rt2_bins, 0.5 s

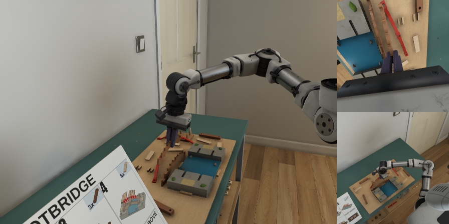R 741 -2 99, 14 3 -99, 99 -1 14, 5. Base. Camera 416 765 529, 37 -86 -35, -92 -39 -3

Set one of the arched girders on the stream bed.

0 67 127 121 131 113 127 254 128 128 128
